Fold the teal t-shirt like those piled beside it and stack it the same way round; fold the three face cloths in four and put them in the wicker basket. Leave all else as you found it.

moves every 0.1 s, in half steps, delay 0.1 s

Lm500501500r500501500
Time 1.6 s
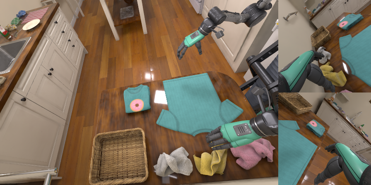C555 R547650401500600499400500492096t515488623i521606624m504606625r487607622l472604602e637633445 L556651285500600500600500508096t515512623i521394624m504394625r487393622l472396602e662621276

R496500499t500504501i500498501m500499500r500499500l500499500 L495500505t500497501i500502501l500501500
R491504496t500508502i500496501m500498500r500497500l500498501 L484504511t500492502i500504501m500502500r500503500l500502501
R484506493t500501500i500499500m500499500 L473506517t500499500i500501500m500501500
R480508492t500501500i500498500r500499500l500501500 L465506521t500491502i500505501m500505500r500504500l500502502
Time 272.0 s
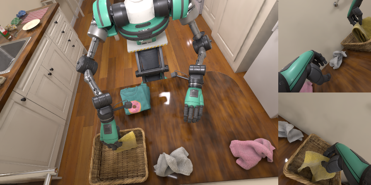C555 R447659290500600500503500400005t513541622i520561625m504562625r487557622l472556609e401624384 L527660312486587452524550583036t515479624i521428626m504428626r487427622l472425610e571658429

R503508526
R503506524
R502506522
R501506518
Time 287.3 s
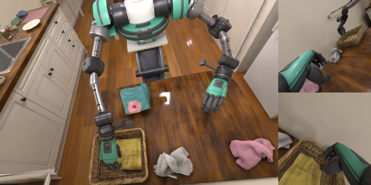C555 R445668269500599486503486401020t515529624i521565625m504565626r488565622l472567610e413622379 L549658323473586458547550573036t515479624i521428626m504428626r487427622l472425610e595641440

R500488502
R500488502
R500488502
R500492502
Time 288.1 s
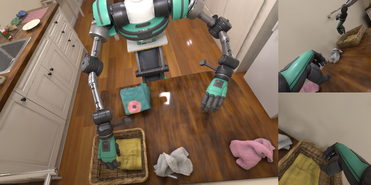C555 R445665270500599486503486401020t515529624i521565625m504565626r488565622l472567610e411622379 L549658323473586458547550573036t515479624i521428626m504428626r487427622l472425610e595641440

R509492517495498497500t500498500i500501500l500501500 L486502482502498500500t500498500i500502500m500501500r500502500l500502500
R515488524493498497500 L479502474t500496499i500503499m500502499
R517486527493496495500t500498500i500502500m500502500r500502500l500502500 L475502466502496500500t500498500i500503500m500503500
R520484531491496496500 L474506462502496500500t500497500i500502500m500502500r500502500l500502500
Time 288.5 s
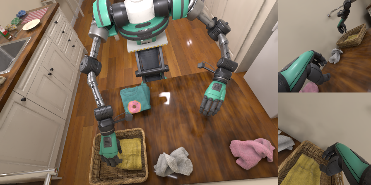C555 R448663273502598482504482402023t514528624i521565625m504566626r488566622l472568610e407624381 L546658319473587458546550574032t515476624i521430625m504429625r487429622l472427610e593642436

R521484535491496496500t501498500i500502500m500502500r500502500l501502500 L472508461502496498500t501491498i500504499m500502499r500503500l500504500
R524484538489496494500i500502500 L469510457502496498500t500498500i500502500m500502500
R524482540488496492500t500497500i500502500m500502500r500502500l500502500 L469510453502494498500t500494499i500504499m500503499r500504500l500504500
R524484542488494492500t500498500i500502500l500502500 L466514452502494500500t499503502i500499501m500501501r500502500
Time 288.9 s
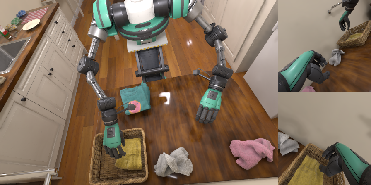C555 R452659280507596475506474404027t515526624i521568625m504568626r488568622l473570610e400628386 L540661310476588459544548576024t516471623i521433625m504432625r487432622l472430610e587644427

R527486544489494494500t500498500i500502500m500503500r500503500l500503500e468512524 L464516452502496500500t500499500i500501500m500501500r500504500l500504500
R527490546489492494500m500502500r500502500e470510524 L464518452502496498500t501488497i500506499m500504499
R528490548491490494500t500498500i500502500m500502500r500502500 L464518450502494498500t500497500i500504500m500505500r500505500l500504500
R528490548493488493500 L464520450502494498500t500498501i500503501
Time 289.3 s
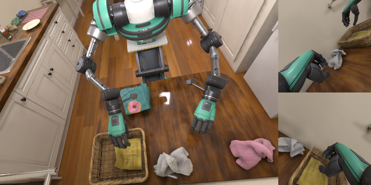C555 R458656289513593467510466407031t515524624i521570626m504571626r487571622l473573610e394631391 L533664299478589460542546578015t516466623i521437625m504435625r487436622l472434610e579646417

R526492548495488493500t500498500i500502500m500501500r500501500l500501500 L466520452502494498500t499502502i500502501m500503501r500503500l500503500
R526494548497488494500 L467522453502494498500t500499500i500501500m500501500r500502500
R526492548497488494500t500498500m500501500r500501500l500502500 L467522455504496497500t501489497i500506498m500504499
R525492546495488495500i500501500 L469524457504498497500t500499500i500501500m500501500
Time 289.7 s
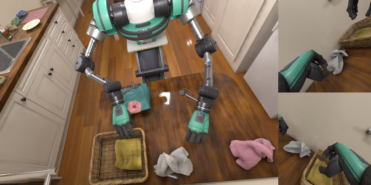C555 R464655300520591464516461409035t515522624i521572626m504572626r487572622l473574610e389633396 L526669289480590461540543581012t515466624i521439625m504438625r487440622l472438610e569645408

R521494545495488495500i500501500m500502500r500502500l500502500 L472526459504500497500t500496499i500503499m500502499l500501500
R520496543495488495500 L472528463504500497500t499504502i500499501m500501501
R518498539497490494500t500499500i500501500 L475526466504498499500t500499500i500501500m500501500
R517498535497492494500 L476526470504498499500t500494498i500503499m500502499
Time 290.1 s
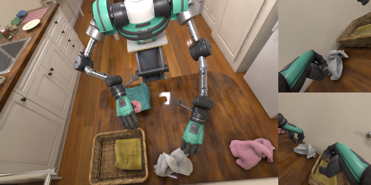C555 R469653309527589463522457413037t515521624i521573626m504573626r487574622l473576610e385635401 L520675280482592464540540582007t515463624i521441625m504441625r487440622l472438610e559641399

R514498532497492496500t500499500i500501500l500501500e486498513 L481524473502500498500t500501500i500499500m500501500r500501500
R514500528497492496500e488498511 L483520477502500498500t500503501i500499501
R511500524497494496500e491500508 L486516482
R507500515 L492510489
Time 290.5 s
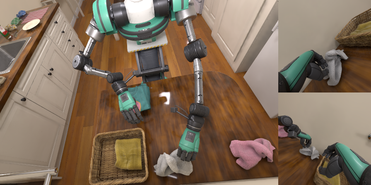C555 R472653315531587462525454415039t515520624i521574626m504574626r487574622l473577610e382635404 L516680275483593466540538583007t515463624i521441625m504442625r487441622l472439610e550635393

Li500501500
hold
hold
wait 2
L500502500
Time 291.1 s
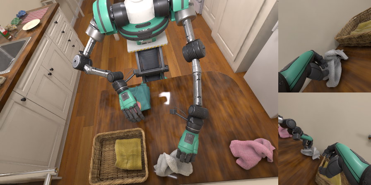C555 R473653317532587462526454415039t515520624i521574626m504574626r487574622l473577610e382635404 L515681274483593466540538583008t515464624i521442626m504442625r487441622l472439610e548634391

L500506502
L500508502
L500512500
L500512500
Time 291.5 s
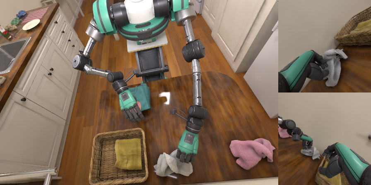C555 R473653317532587462526454415039t515520624i521574626m504574626r487574622l473577610e382635404 L515682274483593466540538583008t515464624i521442626m504442625r487441622l472439610e547634391

L500510500
L500510502
L498510500
L498512500
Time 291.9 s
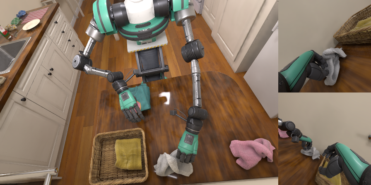C555 R473653317532587462526454415039t515520624i521574626m504574626r487574622l473577610e382635404 L515685274483593466540538583008t515464624i521442626m504442625r487441622l472439610e546634391

L500512500
L502512500t500501500
L500512500
L500512500
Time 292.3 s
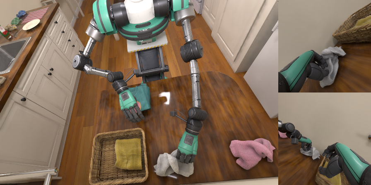C555 R473653317532587462526454415039t515520624i521574626m504574626r487574622l473577610e382635404 L515687274483592466540538583008t515464624i521442626m504442625r487441622l472439610e544633390

L500500500
Li500500499
hold
Lt499502500
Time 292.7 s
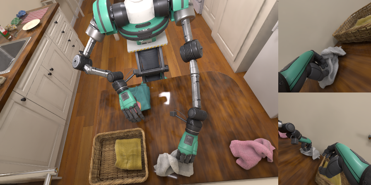C555 R473653317532587462526454415039t515520624i521574626m504574626r487574622l473577610e382635404 L515687274483593466540538583008t515464624i521442625m504442625r487441622l472439610e544632390

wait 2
Lt500502501i501500500
L503500504t500499500i500499500m500501500r500503500l500504500
R502500502 L506500511502496500500t501495498i500502499m500502499r500505500l500506500
R505502505500498500500 L510502520502494500500t501493498i499503499m500503499r500505500
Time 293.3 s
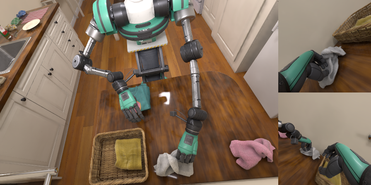C555 R473653317532587462525454415039t515520624i521574626m504574626r487574622l473577610e382635404 L515687274483593466540538584008t515464624i521441625m504442625r487442622l472440610e544633390

R505502507 L513500526500492500500m500502499
R505502507500498498500 L514500530500490500500t500496499i500503499
R505502507502498498500 L514500532500490500500i500502500
R506502509 L517500535500490500500t499500500i500501500
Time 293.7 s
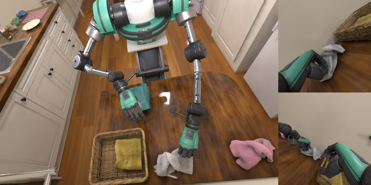C555 R474654318533587463526454415039t515520624i521574626m504574626r487574622l473577610e382636405 L518688280486593466534537586000t516457622i521444624m504444624r487446622l472445610e552641397

R506502509500496500500 L520498539500488500500t500502501i500499501
R508504511 L520498541500486500500t500503501r500501500l500501500
R508504509502496498500 L522500543500486500500t500504502
R508504511 L525500544500484500500t500506502i500498501m500497501r500494500l500494500
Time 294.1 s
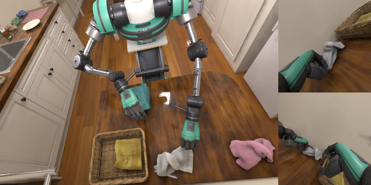C555 R476654320534587464528454416039t515520624i521574626m504574626r487574622l473577610e382636405 L522687288489593464526537589000t516459623i521443625m504444624r487447622l472445610e558649406

R508504511500496498500 L525500544500484500500r500494500l500495500
R510504510500496498500 L523500546500484500500l500495500
R510504510502496500500 L526500548502484500500
R511504512502496500500 L526500550502484500500
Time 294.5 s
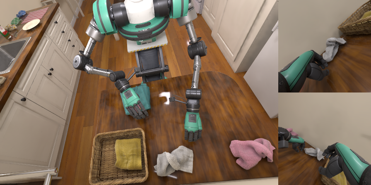C555 R477655322537586465529454416039t515520624i521574626m504574626r487574622l473577610e382636406 L528687298493593463516538591008t515464624i521441626m504442625r487441622l472440610e560656417

R511504512500496498500 L528500550500482500500
R509504513500496498500 L528502550500482500500
R509504513502496498500 L528500550500482498500
R508504511 L528500550502482498500
